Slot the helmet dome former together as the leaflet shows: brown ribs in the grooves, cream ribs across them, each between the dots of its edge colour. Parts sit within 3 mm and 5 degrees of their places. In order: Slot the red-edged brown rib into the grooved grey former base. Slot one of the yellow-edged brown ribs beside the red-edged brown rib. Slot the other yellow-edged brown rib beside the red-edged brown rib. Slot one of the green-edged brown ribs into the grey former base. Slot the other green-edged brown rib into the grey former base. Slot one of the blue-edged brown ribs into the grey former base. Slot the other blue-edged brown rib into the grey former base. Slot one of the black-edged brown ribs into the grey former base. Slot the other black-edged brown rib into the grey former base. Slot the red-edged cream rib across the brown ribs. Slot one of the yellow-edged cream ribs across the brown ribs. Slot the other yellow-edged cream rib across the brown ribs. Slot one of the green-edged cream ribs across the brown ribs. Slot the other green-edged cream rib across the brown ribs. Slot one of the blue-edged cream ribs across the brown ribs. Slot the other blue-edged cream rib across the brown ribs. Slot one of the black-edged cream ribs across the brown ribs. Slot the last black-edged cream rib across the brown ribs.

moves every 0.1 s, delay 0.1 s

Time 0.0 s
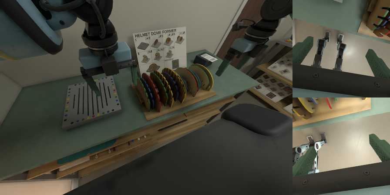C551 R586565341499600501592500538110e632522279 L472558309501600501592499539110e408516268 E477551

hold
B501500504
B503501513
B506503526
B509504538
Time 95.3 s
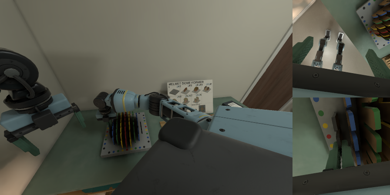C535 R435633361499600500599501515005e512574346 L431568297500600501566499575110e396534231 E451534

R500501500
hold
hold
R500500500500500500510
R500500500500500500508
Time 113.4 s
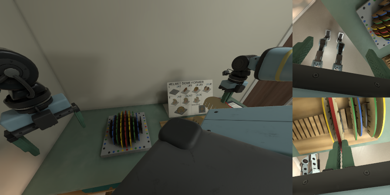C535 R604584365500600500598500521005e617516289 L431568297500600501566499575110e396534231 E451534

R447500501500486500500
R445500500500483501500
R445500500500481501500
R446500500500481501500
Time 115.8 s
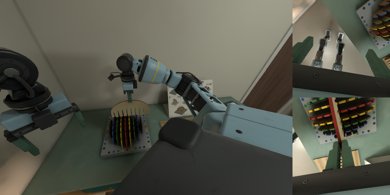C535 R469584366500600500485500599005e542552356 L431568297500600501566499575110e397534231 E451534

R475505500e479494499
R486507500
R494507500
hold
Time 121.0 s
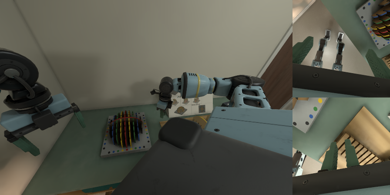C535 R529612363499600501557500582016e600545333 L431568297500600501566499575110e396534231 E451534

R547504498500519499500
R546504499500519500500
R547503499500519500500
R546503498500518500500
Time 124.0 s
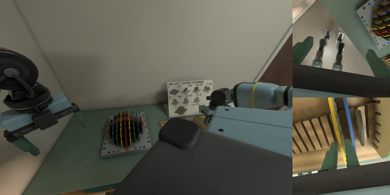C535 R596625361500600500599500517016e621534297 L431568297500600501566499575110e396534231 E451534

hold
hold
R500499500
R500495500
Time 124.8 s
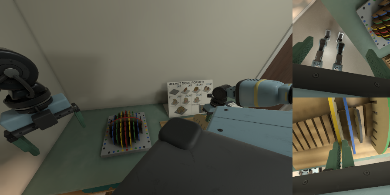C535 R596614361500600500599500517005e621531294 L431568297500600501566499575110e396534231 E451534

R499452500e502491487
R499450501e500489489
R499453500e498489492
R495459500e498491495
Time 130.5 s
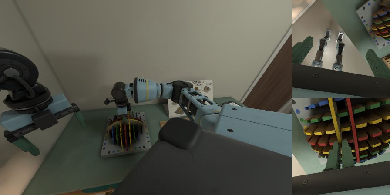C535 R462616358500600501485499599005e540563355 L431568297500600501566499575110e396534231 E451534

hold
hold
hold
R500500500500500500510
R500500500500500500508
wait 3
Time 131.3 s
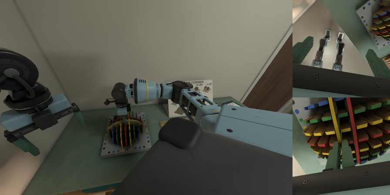C535 R462617358500600500485499599005e540563355 L431568297500600501566499575110e396534231 E451534

hold
hold
hold
R500497500
R500493500
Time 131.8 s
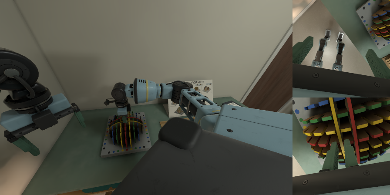C535 R462617358500600500485499599013e540563355 L431568297500600501566499575110e396534231 E451534

R502486500500500500503
R506480500
R514479501
R523484502
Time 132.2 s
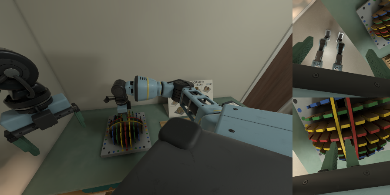C535 R465609359500600501485499599016e543560355 L431568297500600501566499575110e397534231 E451534

R533492502500501500500
R542499503500503500500
R549502503500506500500
R553503503500510500500
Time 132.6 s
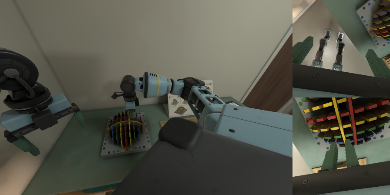C535 R480607360499600501488499599016e560558354 L431568297500600501566499575110e396534231 E451534

R554503503499513500500
R554503504499514500500
R553503504500515500500
R554503504500516499500
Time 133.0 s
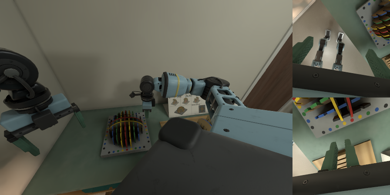C535 R503609361499600501507499600016e582554346 L431568297500600501566499575110e396534231 E451534

R554503503499516499500
R554503503499516500500
R554503504500515500500
R554503504500515500500e536485465
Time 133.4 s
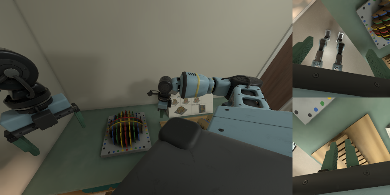C535 R526610363500600501530500595016e600546333 L431568297500600501566499575110e396534231 E451534

R554503504500516500500e531488465
R554503504500516500500
R554503504500516500500
R554503504500516500500
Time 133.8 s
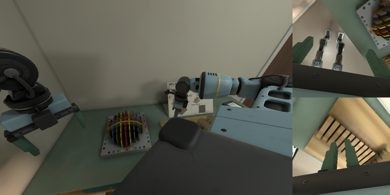C535 R549612364500600501552500586016e612540318 L431568297500600501566499575110e396534231 E451534

R554503504500516499500
R554503503500515499500e514493471
R554503504500515500500e512496473
R554503504500516500500e509495477
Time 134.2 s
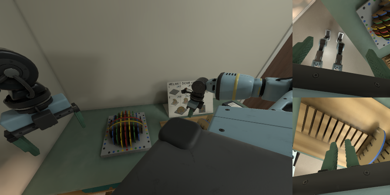C535 R573613366500600501570500571016e619537305 L431568297500600501566499575110e396534231 E451534

R554503504500516500500e507496480
R554503504500516500500e506499483
R553503504500516500500e505500486
R554503504500516499500e504501490
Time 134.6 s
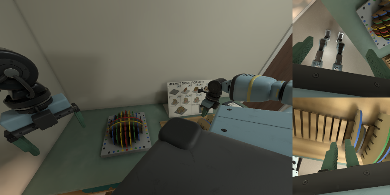C535 R596614368499600500585500553016e621536297 L431568297500600501566499575110e396534231 E451534

R554504503500515499500
R554504504500515500500
R554503504500515500500
R554503504500513499500
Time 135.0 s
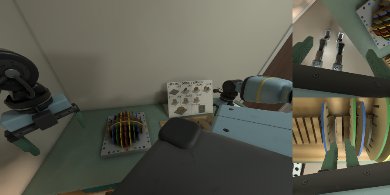C535 R619616369499600500595501532016e622537296 L431569298500600501566499575110e396534231 E451534

R551503504500510499500
R545503503500506499500
R537504502500503499500
R529506502
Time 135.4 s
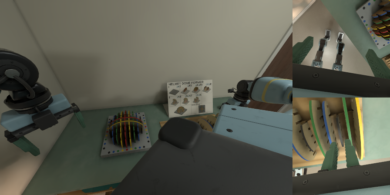C535 R640617371500600500598500519016e621541299 L431568298500600501566499575110e396534231 E451534

R519508502
R509509501
R502506501
R500503500500501500500
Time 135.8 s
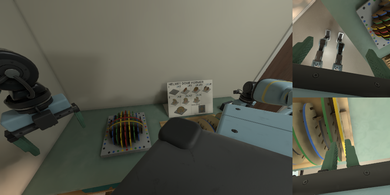C535 R647621371500600500598500519016e621544302 L431568298500600501566499575110e396534231 E451534

hold
hold
hold
R501501500
R502504499
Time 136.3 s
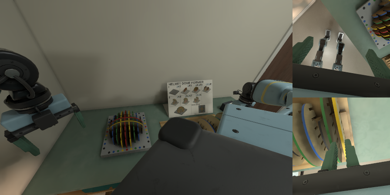C535 R647622371500600500598500518016e621544302 L431568298500600501566499575110e396534231 E451534

R502507499
R502510499500501499500
R501509499
R500506500500500500500
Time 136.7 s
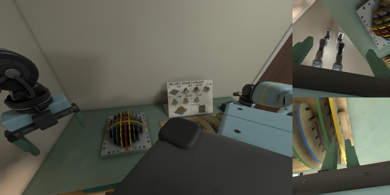C535 R648625371501600500599499517016e621546302 L431568298500600501566499575110e396534231 E451534

hold
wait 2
R500500500500500500484
hold
hold
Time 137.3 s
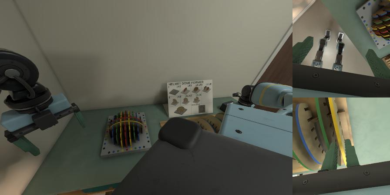C535 R648626371500600500599500517009e620546302 L431568298500600501566499575110e396534231 E451534

hold
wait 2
R500497500
R500492500
R500483500
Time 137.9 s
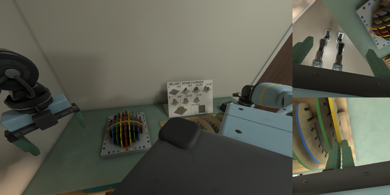C535 R648625371500600500599500517005e621545302 L431568298500600501566499575110e396534231 E451534

R500473500
R500462500
R500452500
R500448500
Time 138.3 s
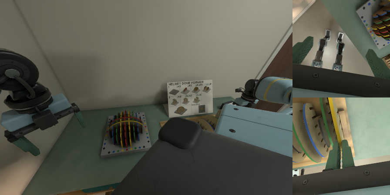C535 R647612371500600500599500517005e621539300 L431568298500600501566499575110e396534231 E451534

R500449500
R500456501
R500464501
R499473501
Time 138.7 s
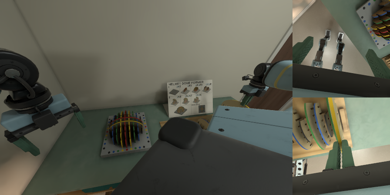C535 R648591371500600500598500517005e620531299 L431568298500600501566499575110e396534231 E451534

R497483501
R489491501
R478497499500499500500
R466499496500496500500
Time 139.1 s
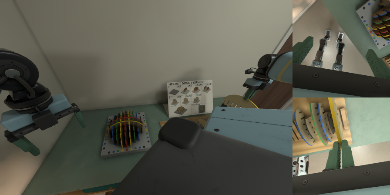C535 R644585371500600500598500517005e620529297 L431568298500600501566499575110e396534231 E451534

R456500493500493500500
R449500492500491501500
R445500492500488501500
R444500492500486501500
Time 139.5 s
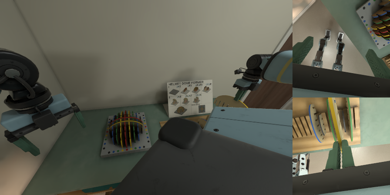C535 R625584368501600500596499528005e621525290 L431568298500600501566499575110e396534231 E451534

R444500492500485501500
R444500492500484501500
R443500492500484501500e499502505
R443500492499484501500e498503510
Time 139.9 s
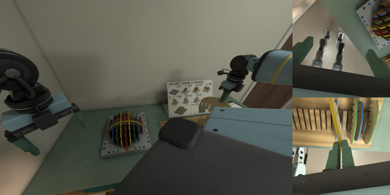C535 R598584364500600501586499552005e620524290 L431568298500600501566499575110e396534231 E451534

R444500492499484501500e497503514
R444500492500484500500
R444500492500484500500
R444500492500484501500
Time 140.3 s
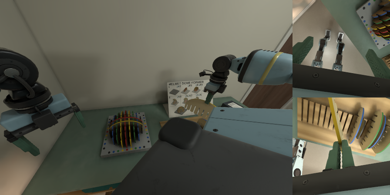C535 R577584361501600501573499568005e618525297 L431568297500600501566499575110e396534231 E451534

R444500492499485501500
R444500492499485500500
R445500492500484500500e485516539
R444501492500484501500
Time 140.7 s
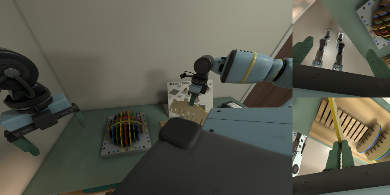C535 R553584358501600500556500583005e613529313 L431568297500600501566499575110e396534231 E451534

R444500492500484501500
R444500492500484500500
R444500493500484500500
R444501497500485501500
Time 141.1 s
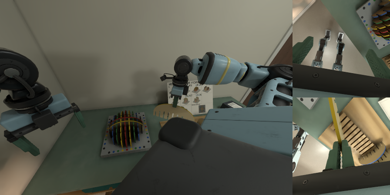C535 R526584354500600500531499595005e599541333 L431568297500600501566499575110e396534231 E451534

R444501502500485501500
R445500508500484500500e438539537
R445500514500484500500e438527529
R446500518500485500500e443511522
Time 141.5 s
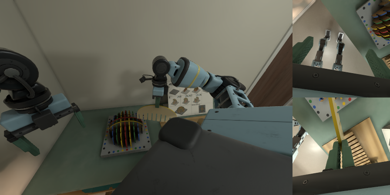C535 R505584356500600500512500599005e574557349 L431568297500600501566499575110e396534231 E451534

R447501519500485500500e448499516
R447501520501486501500e452491512
R448500520501489501500e454484509
R451501519501492501500e457481506
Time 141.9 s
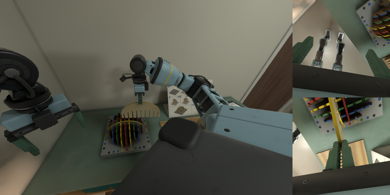C535 R482584364500600500491500600005e552555355 L431568298500600501566499575110e396534231 E451534

R455500518501495501500e460483503
R462501516e464490500
R470505512e470497499
R480506509
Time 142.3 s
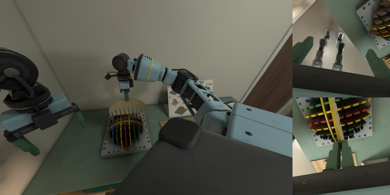C535 R464584371500600500484500599005e536550356 L431568297500600501566499575110e397534231 E451534

R490508505
R497506502
R500503501
hold
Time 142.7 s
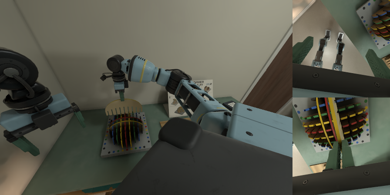C535 R460587373500600500485499599005e534550355 L431568297500600501566499575110e397534231 E451534

hold
hold
R500504500
R500507500500499500500
R500508500
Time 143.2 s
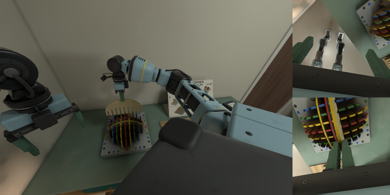C535 R460588373500600500484500599005e534551356 L431568297500600501566499575110e396534231 E451534

R500508501
R500513500
R500519500
R500524500
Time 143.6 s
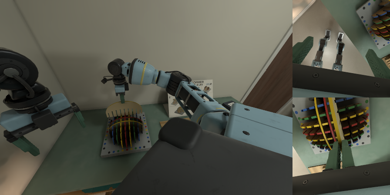C535 R460593373500600500484499599005e534554356 L431568297500600501566499575110e397534231 E451534

R500526500
R500527500
R500527500
R500527500
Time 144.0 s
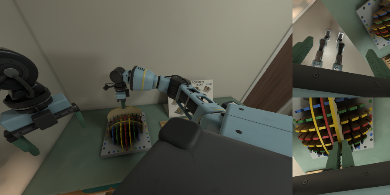C535 R460604373500600500484500599005e535559355 L431568297500600501566499575110e397534231 E451534

R500526500
R500520500
R500513500
R500507500501500500500
